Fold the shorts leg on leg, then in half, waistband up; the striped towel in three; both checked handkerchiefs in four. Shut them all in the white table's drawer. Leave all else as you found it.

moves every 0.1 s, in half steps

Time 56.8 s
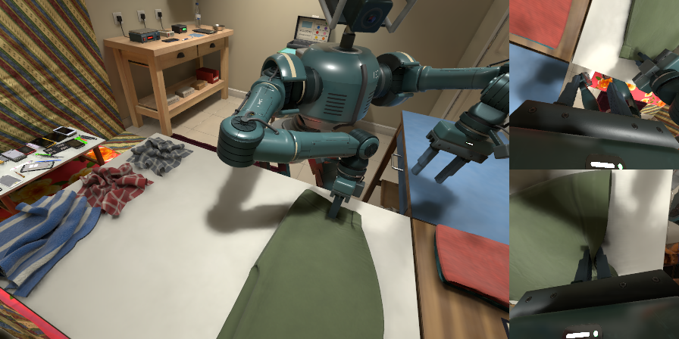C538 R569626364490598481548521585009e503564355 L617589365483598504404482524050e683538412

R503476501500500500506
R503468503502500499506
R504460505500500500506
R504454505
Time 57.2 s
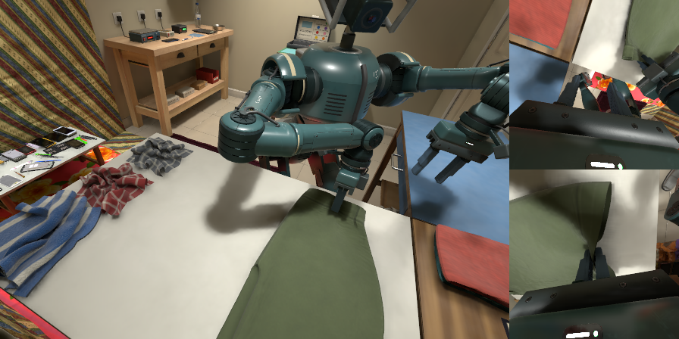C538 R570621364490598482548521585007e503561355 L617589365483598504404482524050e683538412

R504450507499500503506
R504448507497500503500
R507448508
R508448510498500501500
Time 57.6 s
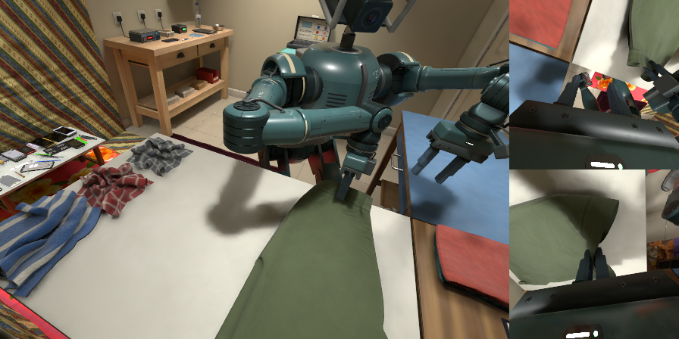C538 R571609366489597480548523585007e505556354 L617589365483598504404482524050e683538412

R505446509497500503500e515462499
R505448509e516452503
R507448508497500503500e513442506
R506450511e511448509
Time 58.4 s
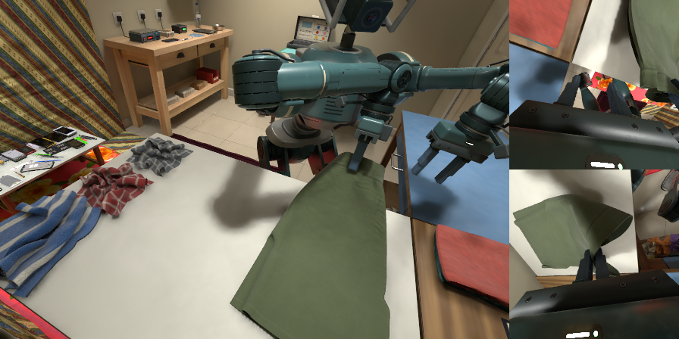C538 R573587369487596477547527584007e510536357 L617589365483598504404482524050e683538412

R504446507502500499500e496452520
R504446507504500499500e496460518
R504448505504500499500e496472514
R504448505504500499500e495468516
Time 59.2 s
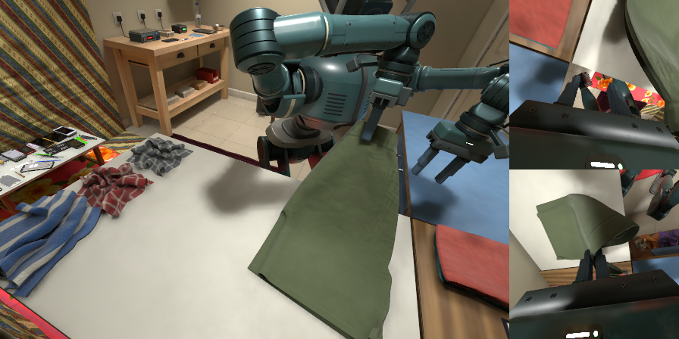C538 R575567372489598481548522585007e508521365 L617589365483598504404482524050e683538412

R503472501e499484509
R503478501502500499500e498482511
R501486502e498482513
R501490502e498486511
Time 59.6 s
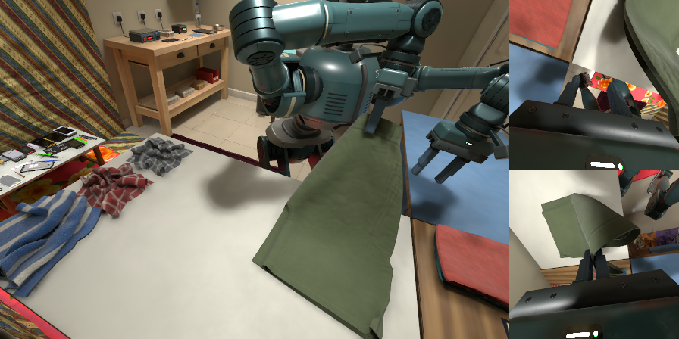C538 R575563372490598482548521585007e508518367 L617589365483598504404482524050e683538412

Re498490507
hold
hold
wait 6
R500502500
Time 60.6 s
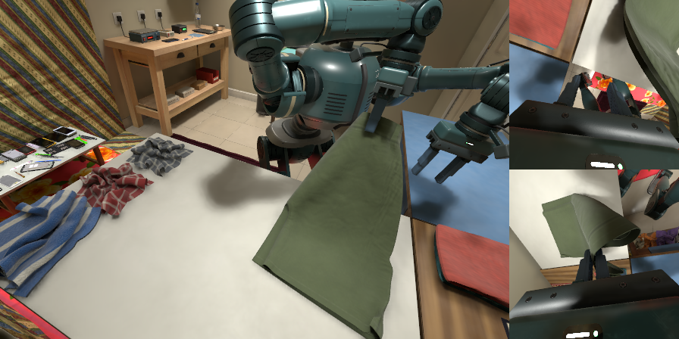C538 R575563372490598482548521585007e508517368 L617589365483598504404482524050e683538412

R497508499501502497500
R492514496505502496500
R488520496507502496500
R485530492509502495500
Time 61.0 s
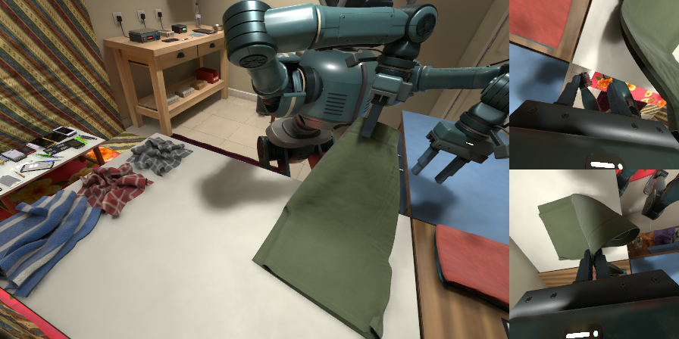C538 R574565371492598485549517585007e505519367 L617589365483598504404482524050e683538412

R482538489511502494500
R478542486513502494500
R477544482513502494500
R476544481514504491500
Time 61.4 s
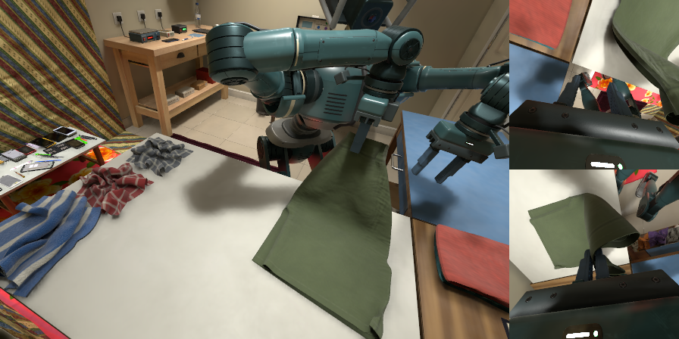C538 R569575368497600494551507586007e498527365 L617589365483598504404482524050e683538412

R476542481514504491500
R478542478514502491500
R477540476514502491500
R476540474516502490500
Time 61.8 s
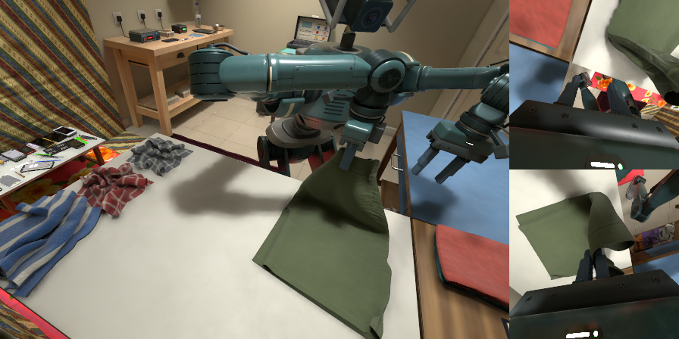C538 R565583364503600503553496585007e489537365 L617589365483598504404482524050e683538412

R476538474516502490500
R478538472516502490500e468530511
R477538470514502491500
R476536468514502491500
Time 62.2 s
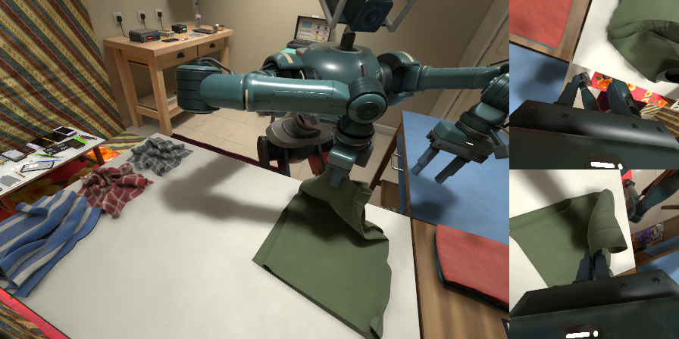C538 R559592357510598516553481583007e482544367 L617589365483598504404482524050e683538412

R476534468514502491500
R477532470514502491500
R480528471512502492500
R483522474510502492500
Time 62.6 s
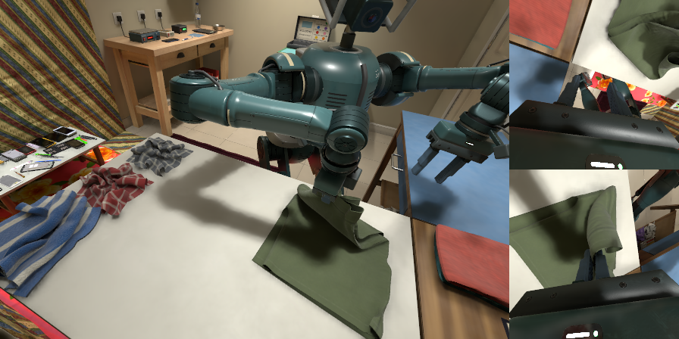C538 R554599351517595525553470579007e478549369 L617589365483598504404482524050e683538412

R487518479509502495500
R491512486505500496500
R497506492504500499500
R499500496
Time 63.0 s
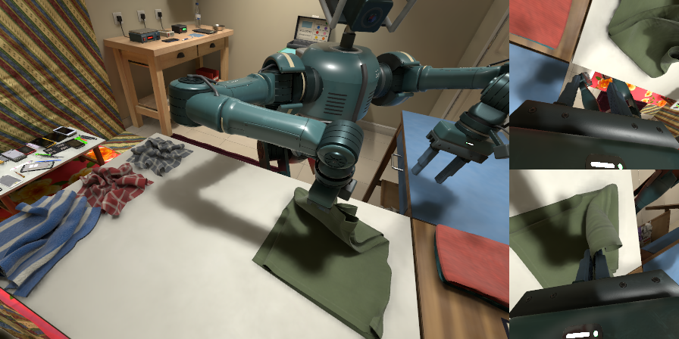C538 R553601348519594529552466578007e477552369 L617589365483598504404482524050e683538412

hold
hold
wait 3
R499502498499496498500
R496504495499494496500
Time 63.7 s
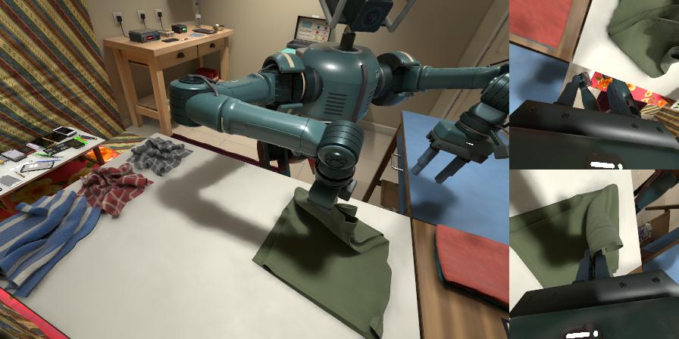C538 R553601348519594528552466579007e477552369 L617589365483598504404482524050e683538412

R493506492500488494500
R490508489499484492500
R486514484499476490500
R484516478498472488500
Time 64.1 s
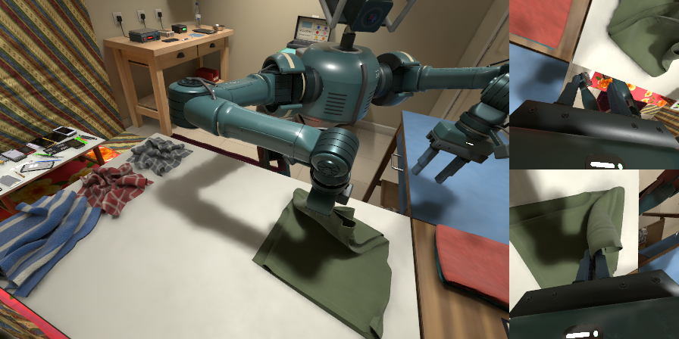C538 R551602346520593530543464583007e476553369 L617589365483598504404482524050e683538412

R481520475497470486500
R480522473497468486500
R480522473497468486500
R482522472497468486500
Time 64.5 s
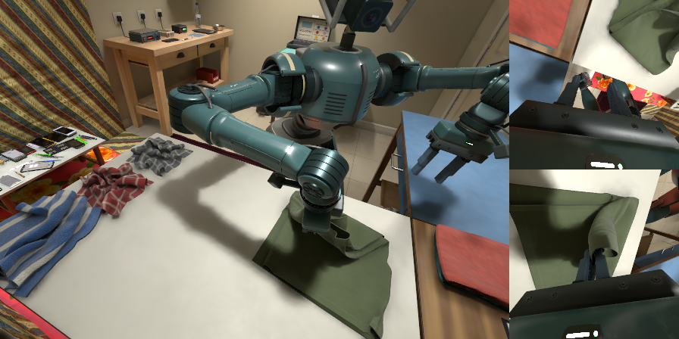C538 R547607340523591533517462591007e476556369 L617589365483598504404482524050e683538412

R480524471497470486500
R480526471497474486500
R477528470498478488500
R477528470500480487500
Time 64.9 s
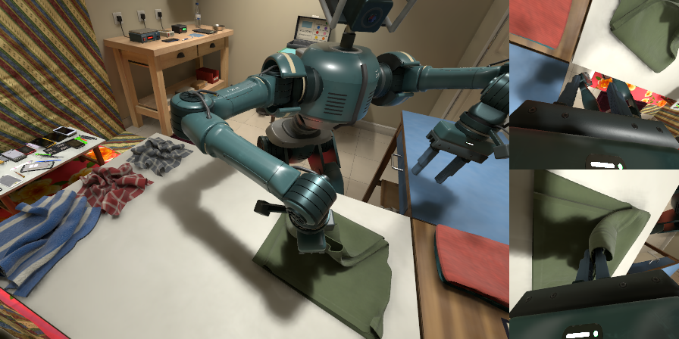C538 R542613334525590537496463593007e477559368 L617589365483598504404482524050e683538412

R479530469500480487500e512504492
R480530471500480487500e513506489
R482526472499484490500
R484522478499488492500
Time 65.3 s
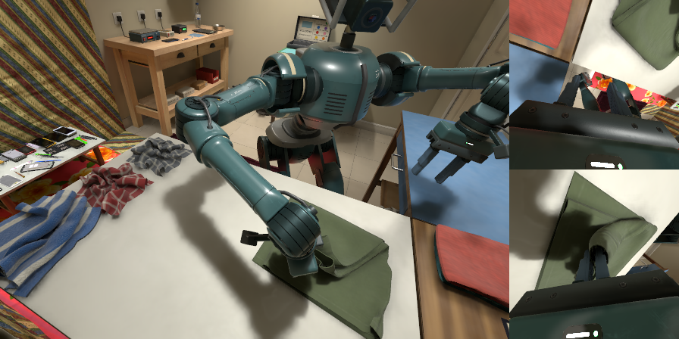C538 R538619328527587541480464591007e480561366 L617589365483598504404482524050e683538412

R490514484499492496500
R494508489499494498500
R496504495
hold
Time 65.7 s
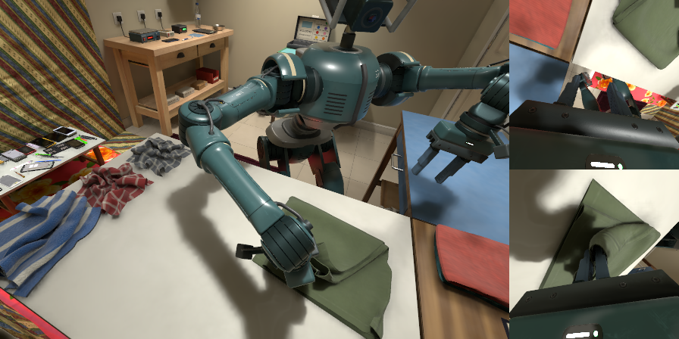C538 R537621326528587542476465590007e481562365 L617589365483598504404482524050e683538412

hold
hold
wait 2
R500500500501502502500
R500500500503508503510
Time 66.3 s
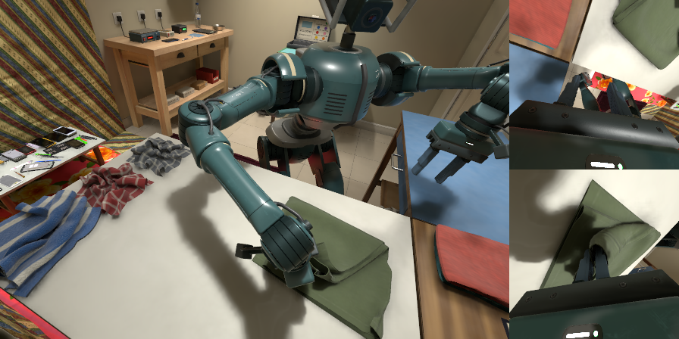C538 R536621326528587542477464590007e481562365 L617589365483598504404482524050e683538412

R499502498504514507506
R497502499507518508511
R497502499508520510500
R497500499506522511514
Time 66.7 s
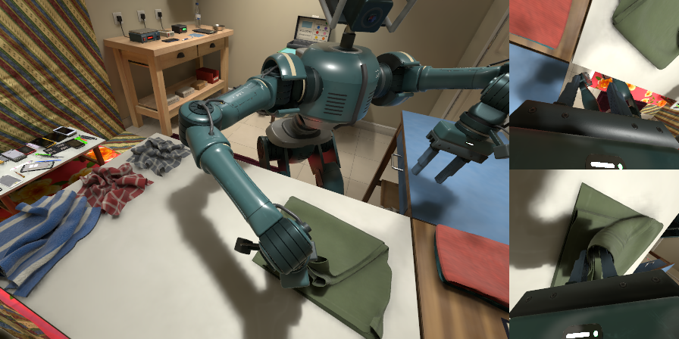C538 R536621326528586542492458591026e481562365 L617589365483598504404482524050e683538412

R499500498506522511500
R497500499506522511504
R500502500505516509500
R500500500504512505500
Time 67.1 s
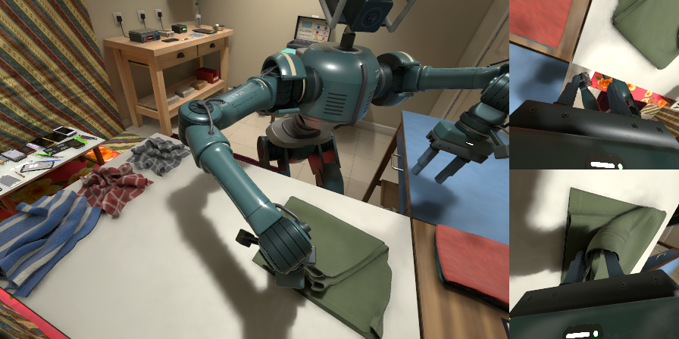C538 R536621326527587542507455589034e481562365 L617589365483598504404482524050e683538412

R500500500
hold
hold
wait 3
R498500501501502502500
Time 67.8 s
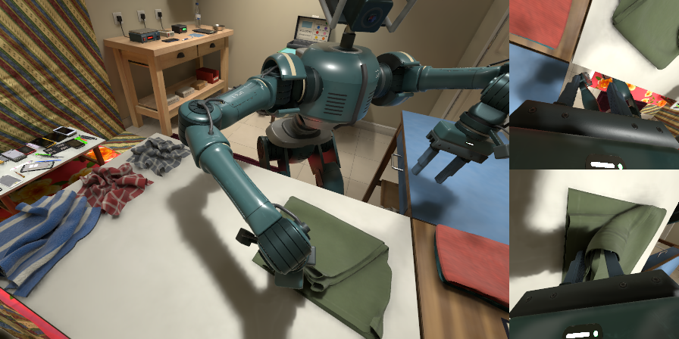C538 R536621325528587542509455589034e481562365 L617589365483598504404482524050e683538412

R495500504
R492500507501506504500
R487500511501508504503
R481500513502510506500
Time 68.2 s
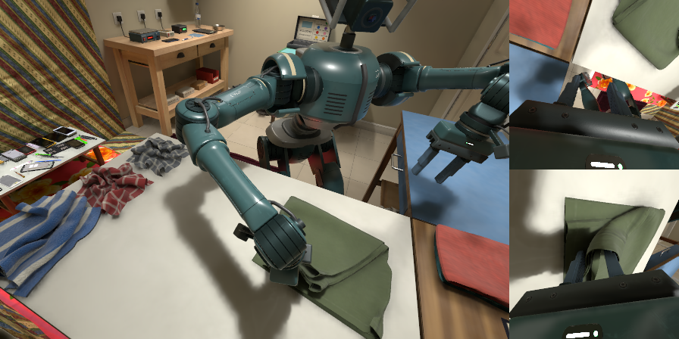C538 R534621327528587541513454588034e479562367 L617589365483598504404482524050e683538412

R478500516503512508504
R476500517503514508500
R474500517503516508500
R472500516503516509500
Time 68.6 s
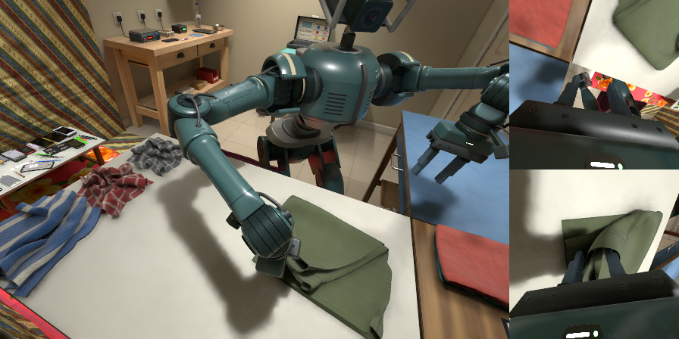C538 R528621331527588540526454585038e475561370 L617589365483598504404482524050e683538412

R472500516503514509503
R472500516501514508500
R472498516501514508500
R470498517501514508500
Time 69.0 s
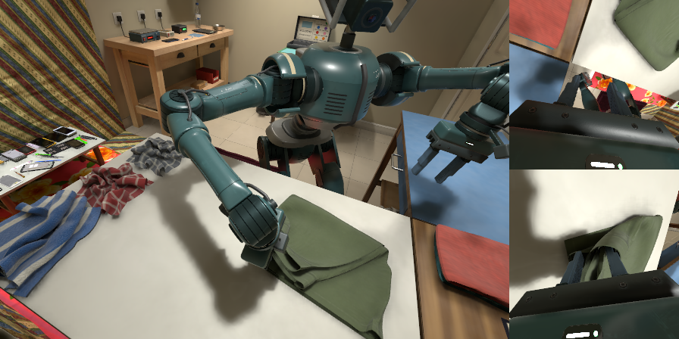C538 R523621333526589538536455582041e470561375 L617589365483598504404482524050e683538412

R469498515501512508503
R469498515501512508500
R467498515501512508500
R467496515500512506500
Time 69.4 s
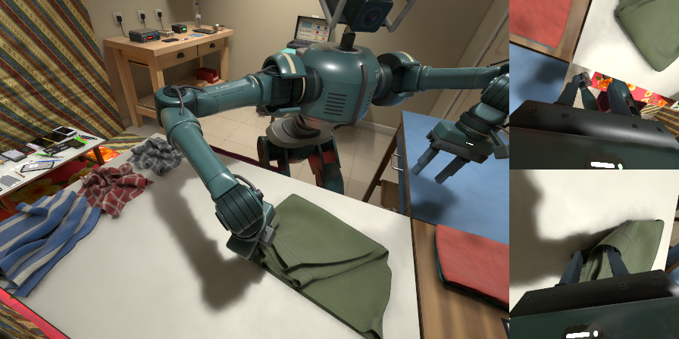C538 R516621337524590536547457577044e465561380 L617589365483598504404482524050e683538412

R467494513498508507503
R463488508494502506500
R461482503492494507500
R457474498491492505500
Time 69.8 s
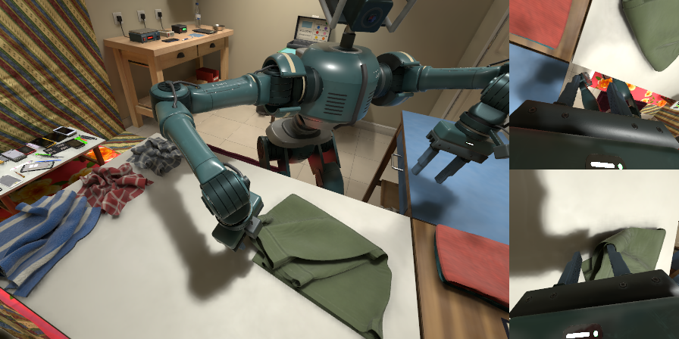C538 R508618339520593532549463579047e461561386 L617589365483598504404482524050e683538412

R457468498491492505503
R458464500491492505500
R461462505489488506500
R463458510485484507500
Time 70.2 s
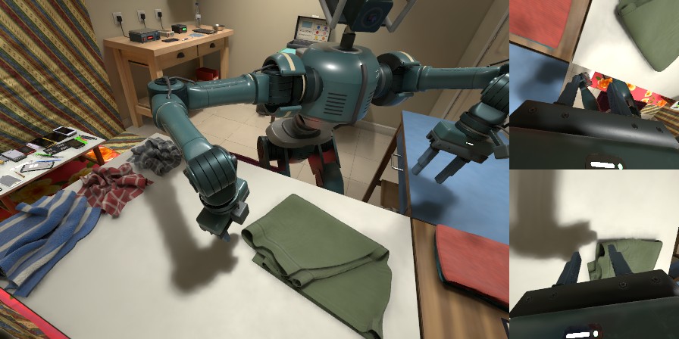C538 R499610339514596526544471585050e458560391 L617589365483598504404482524050e683538412

R467454513482478508500
R467448515482476508500
R470446517482476508500
R475450515485480507500
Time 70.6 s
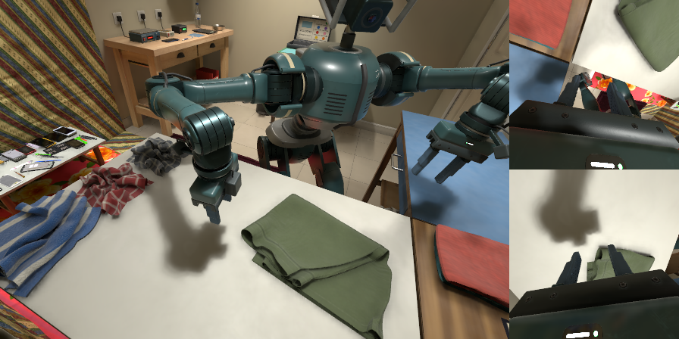C538 R493600342505599514530485594050e455560398 L617589365483598504404482524050e683538412

R480458515487484506500
R487470511491488503500
R492482507
R496492501498498501500
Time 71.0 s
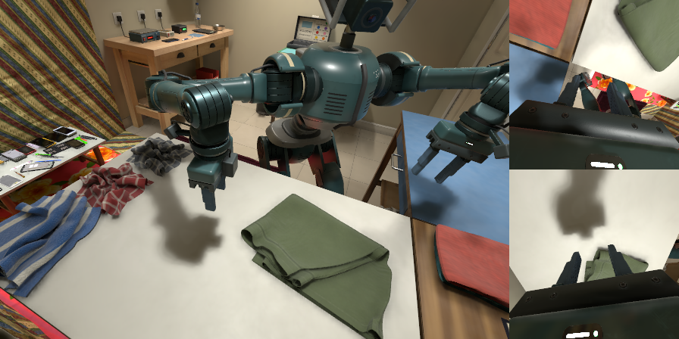C538 R490594344502600509524491597050e453561401 L617589365483598504404482524050e683538412

hold
R500500500
hold
R502500499
R506500498500496500500
R511502494500494500503
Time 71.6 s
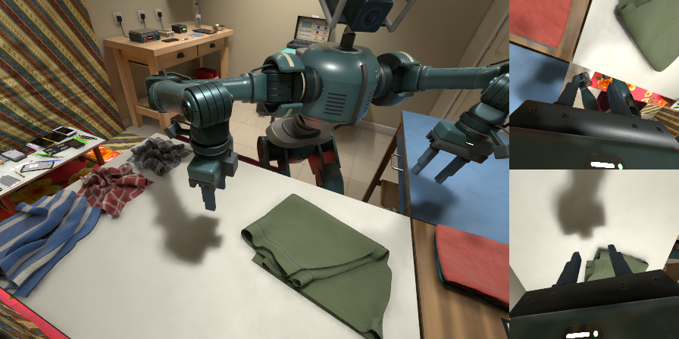C538 R491594344502600508523492597050e453561401 L617589365483598504404482524050e683538412

R520502491500490500500
R531504485500484500504
R543506477500478500500
R550510473500472500503
